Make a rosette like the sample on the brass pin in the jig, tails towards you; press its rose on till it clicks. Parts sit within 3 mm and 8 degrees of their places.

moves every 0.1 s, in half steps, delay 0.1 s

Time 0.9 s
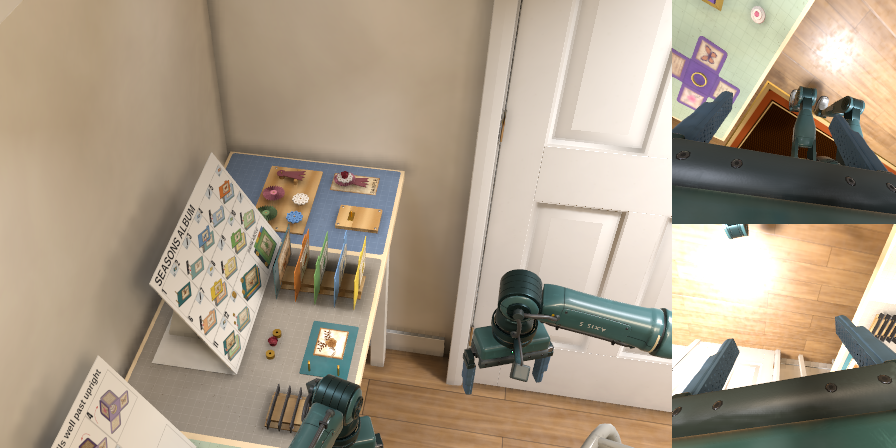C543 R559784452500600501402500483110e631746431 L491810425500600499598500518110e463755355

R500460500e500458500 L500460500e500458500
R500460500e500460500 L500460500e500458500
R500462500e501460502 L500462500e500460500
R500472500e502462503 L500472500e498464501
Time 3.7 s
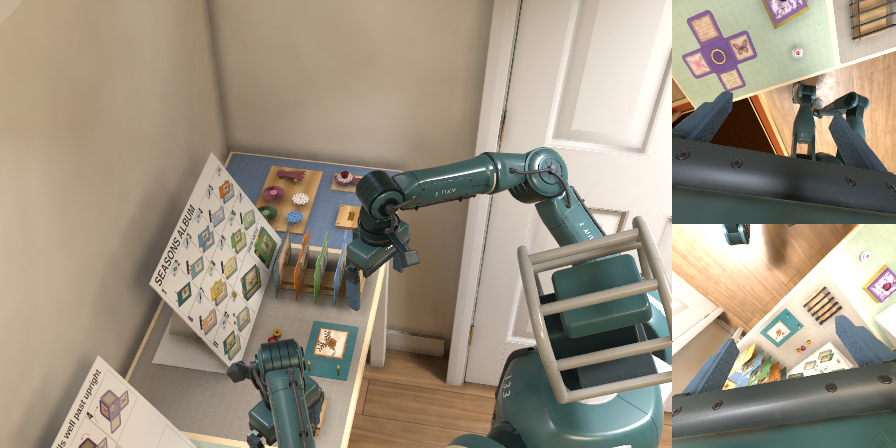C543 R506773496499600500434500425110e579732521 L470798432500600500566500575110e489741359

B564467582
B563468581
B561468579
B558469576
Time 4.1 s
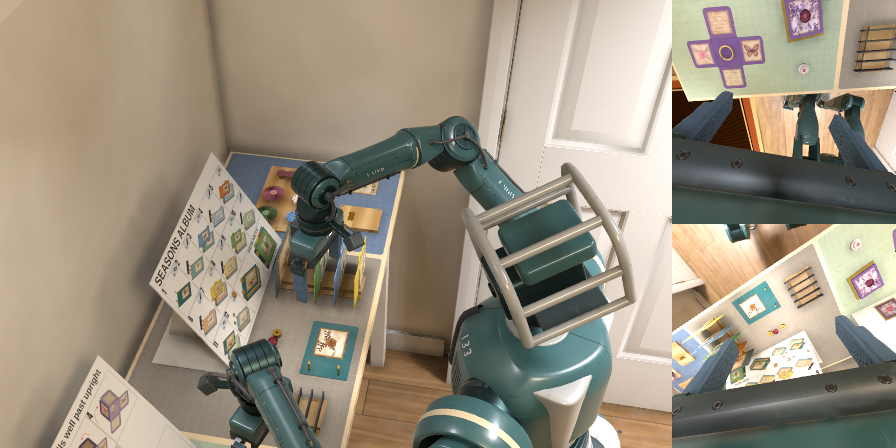C543 R481773502499600500454500411110e545732544 L461798431500600500545500589110e497741365

B555471572
B552473568
B549474563
B544476557
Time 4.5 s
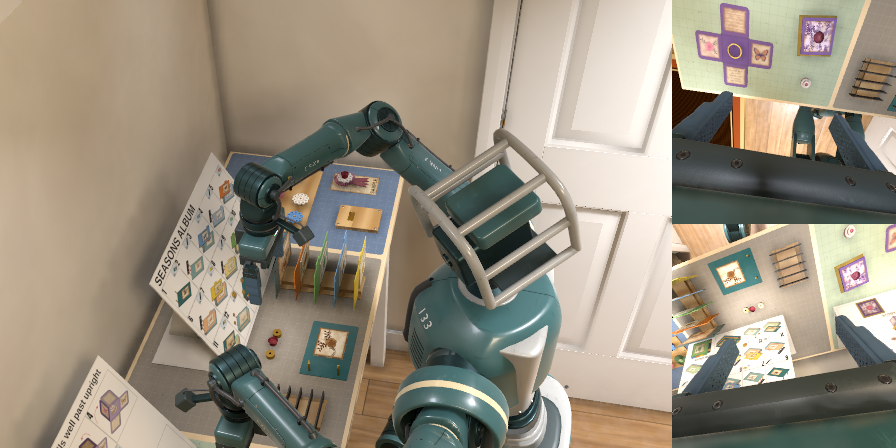C543 R458773502499600500474500403110e511732557 L454799428500600500525500597110e504741372

B539478551
B534481545
B529483538
B523486531
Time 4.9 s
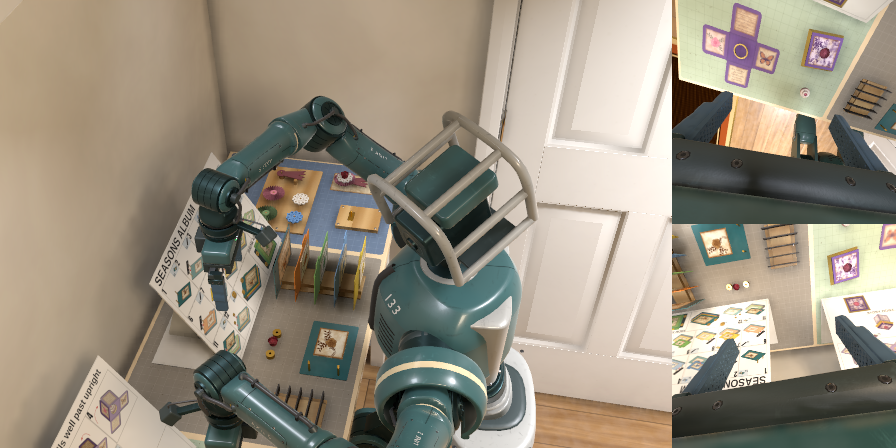C543 R442773499499600500489500401110e485732561 L449799426501600500510500599110e507741377

B517490523
B512493516
B506497508
hold
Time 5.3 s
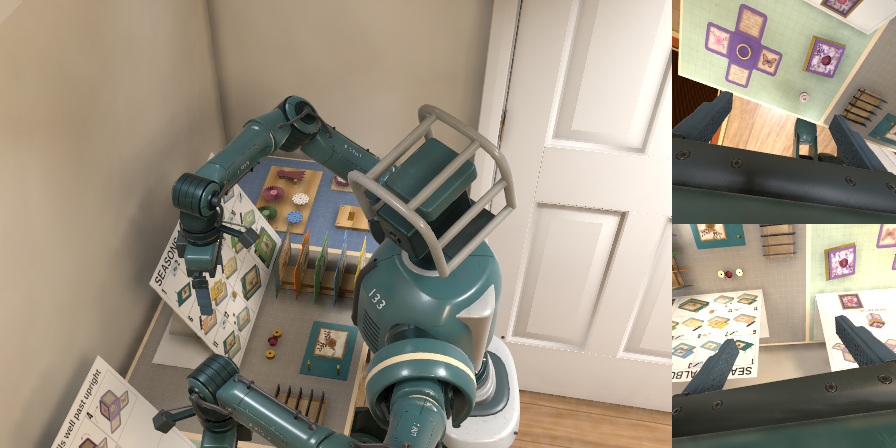C543 R436773497499600500495500400110e473732562 L447799425501600500504500600110e509741380

hold
hold
hold
R500502503500502500460
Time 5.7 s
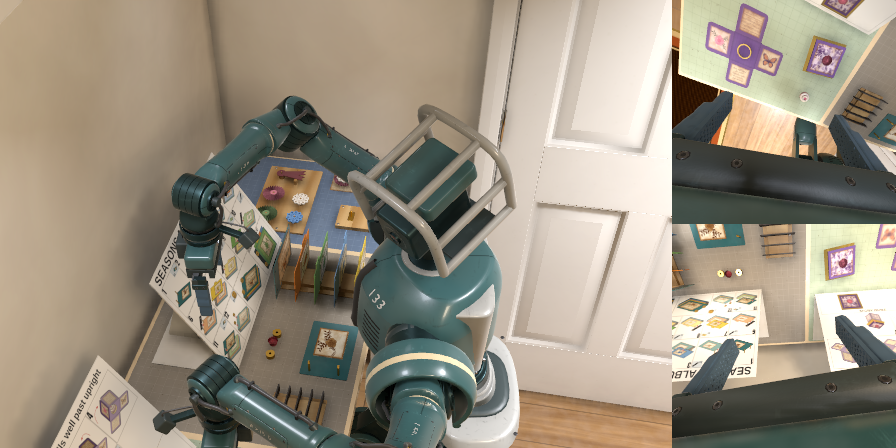C543 R436773497499600500495500400110e472732562 L448799424501600500504500600110e509741380

R504506519500508500460
R506512543500518500460
R510522572500530500460
R514530596500540500460
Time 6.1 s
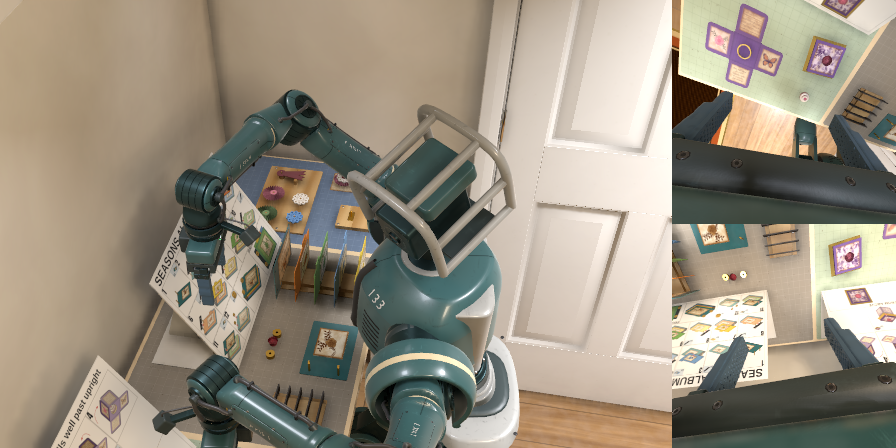C543 R437775503499600500485500401082e473731567 L447799424501600500504500600110e509741380

R516534612500546500462e533500604
R516536619502550499500e543504605
R516538619502550499500e545514601
R516538619500550500500e550522597
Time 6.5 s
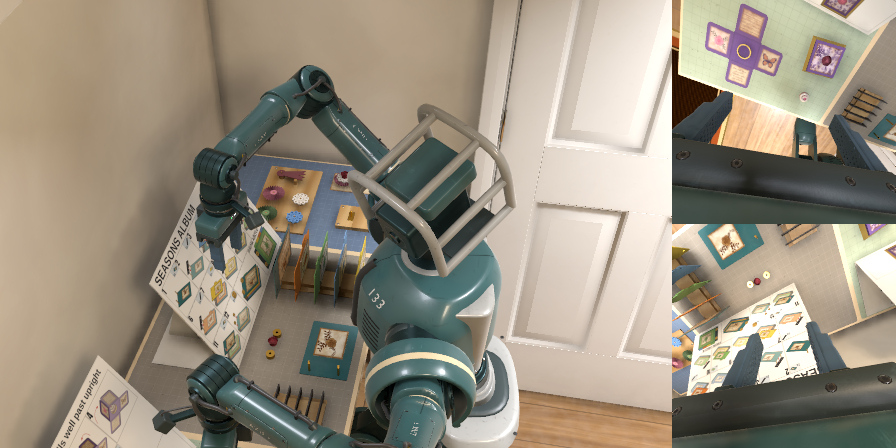C543 R441782527499600500452500412046e480732588 L447799424501600500504500600110e509741380

R517538620500550500500e555526594
R517538620502550499500e557532587
R517536620500550497500e558540581
R515536620502552499500e562548576
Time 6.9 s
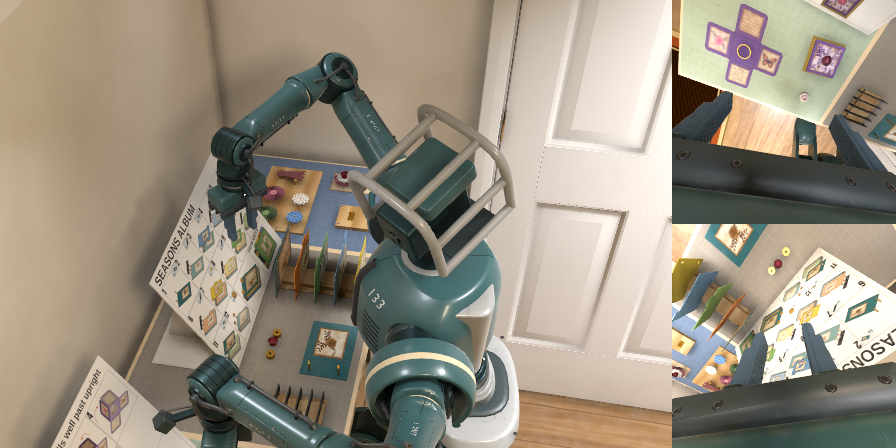C543 R445791553499600500423499436040e492738609 L447799424501600500504500600110e509741380

R515538620502552499500e565552569
R516538619502550499500e564562565
R516538619502550499500e559578561
R515538620502550499500
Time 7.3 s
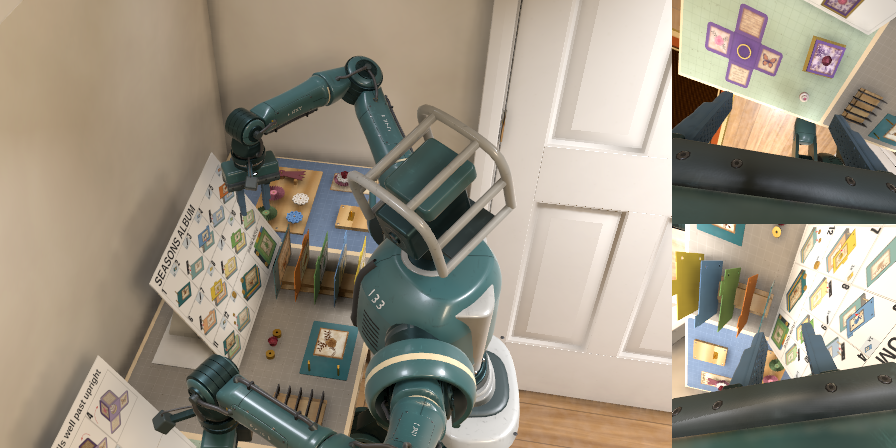C543 R449799579500600500405500470040e506750624 L447799424501600500504500600110e509741380

R514536623503550500500
R513536621503550500500
R513538621500552500500
R513540621502556499500
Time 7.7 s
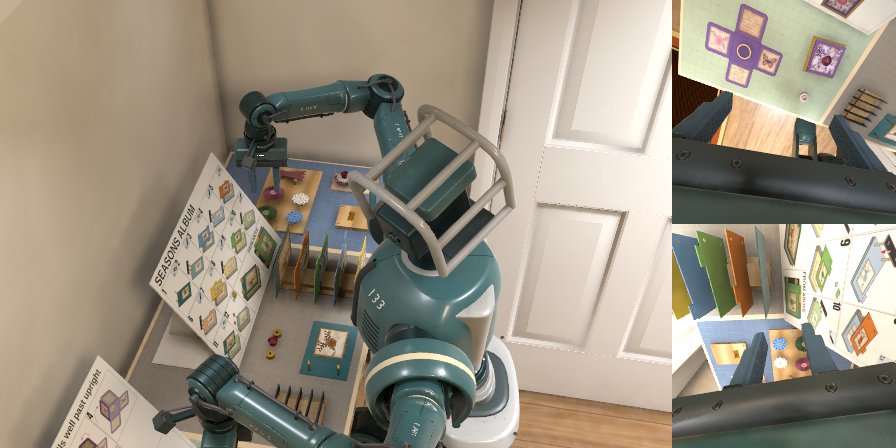C543 R452806602500600500400500503040e519767634 L447799424501600500504500600110e509741380

R513542621502562499500
R511544618503568500500
R507550616503568500500
R504556615502564499500
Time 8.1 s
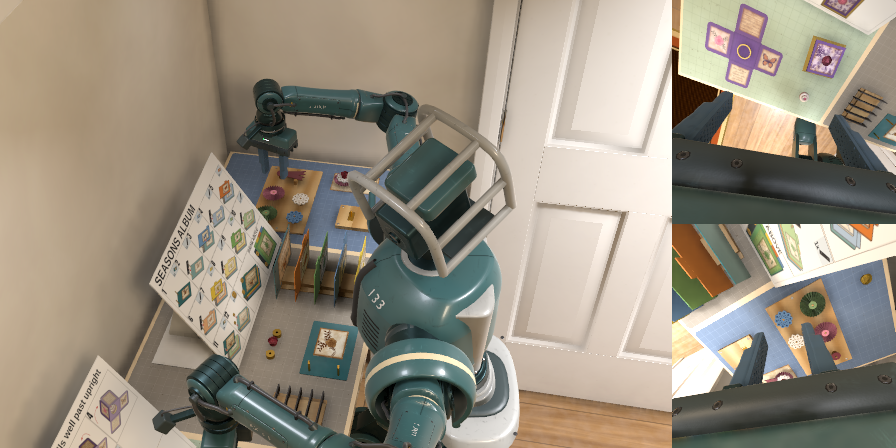C543 R456817630500600499415500552040e528780636 L447799424501600500504500600110e509741380

R501562615502566499500
R498566610503570500500
R496566604503574500500
R495564600503574500500
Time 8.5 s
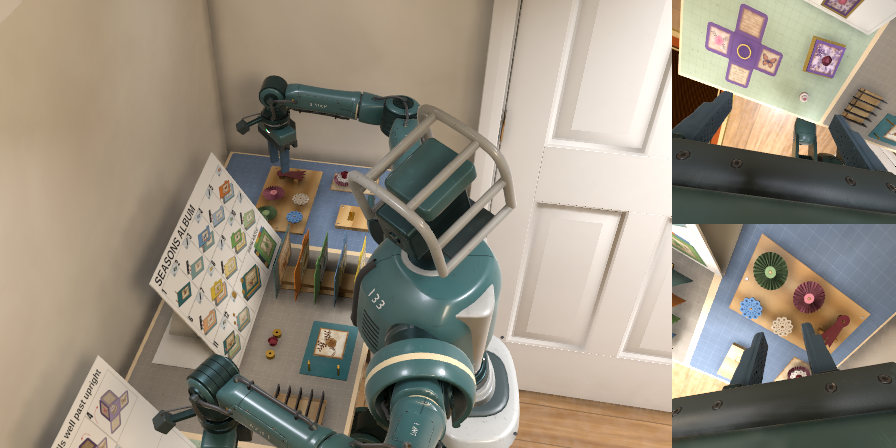C543 R458831654500600499451501587040e530783636 L447799424501600500504500600110e509741380

R493564596503574500500
R492564592503574500500e447488494 Le502500499
R492554575503564500500e447496494
R494546556503550500500e448500493
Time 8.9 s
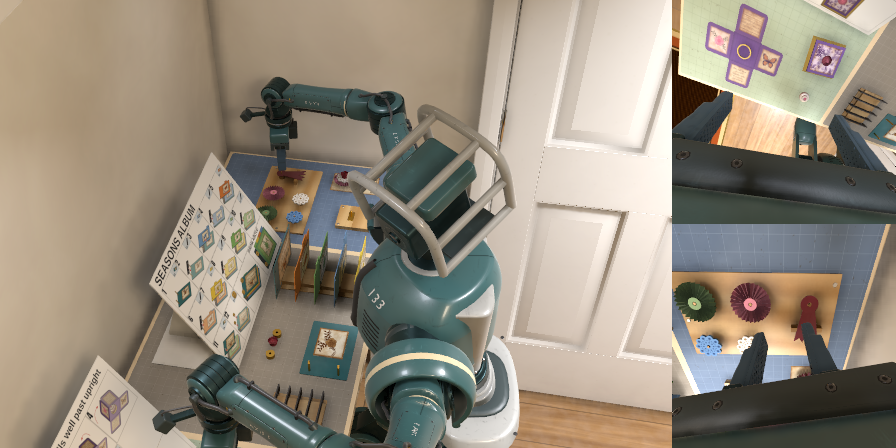C543 R458845673501600499503501600040e523780635 L447799424500600500504500600110e509741380

R493540535501528502500e463504492
R496538518
R497524507
hold
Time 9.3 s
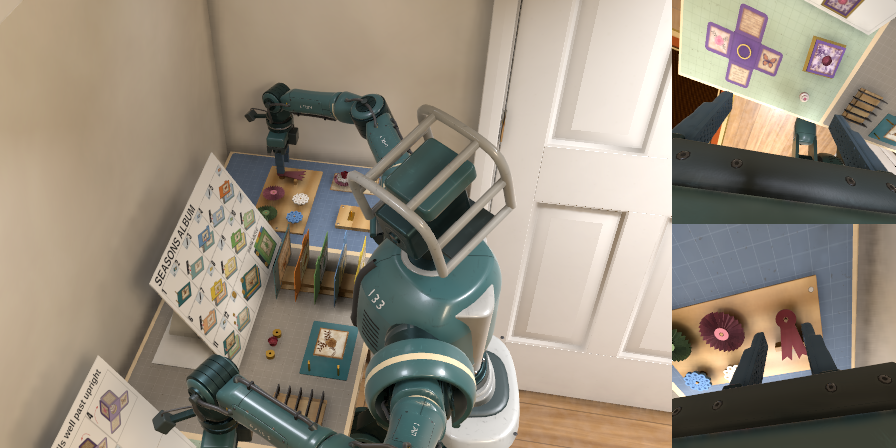C543 R457854680500600499521501598040e514781634 L447799424501600500504500600110e509741380

hold
hold
R495510503502500499500
R492520506
R492522506
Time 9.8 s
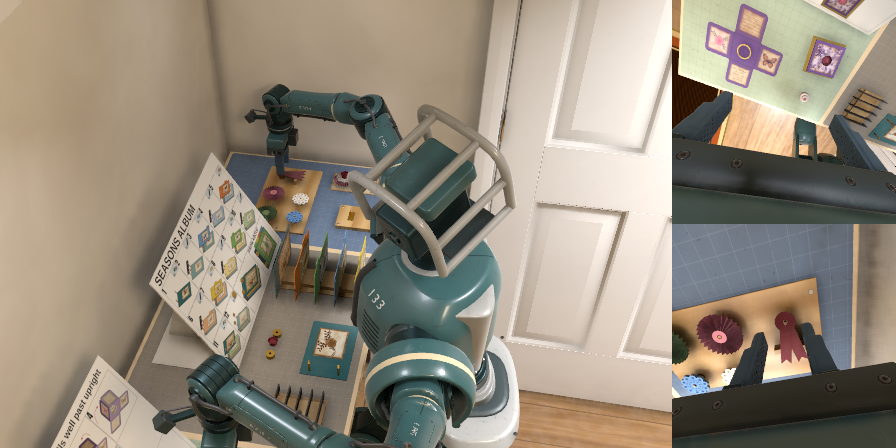C543 R457854680500600500521500598040e513781634 L447799424501600500504500600110e509741380

R495520503
R498516501
R500514500
R500510500
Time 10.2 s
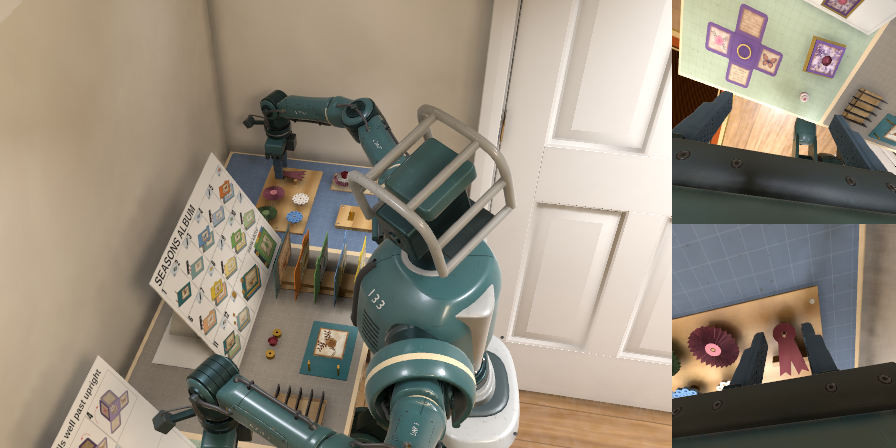C543 R455859681501600500521500598040e509783633 L447799424501600500504500600110e509741380

R500504500
hold
R500498500501502502497
R500500500
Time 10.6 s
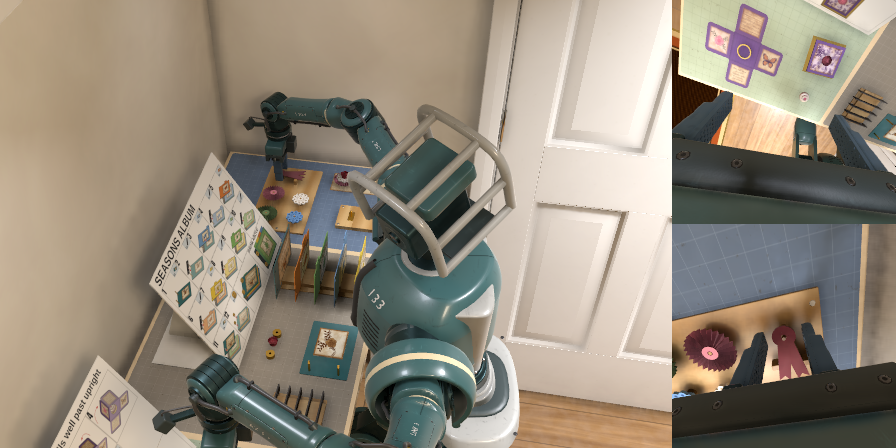C543 R455860681500600500521500598040e509783633 L447799424501600500504500600110e509741380

R500500500500500500497
hold
R500500500500500500497
hold
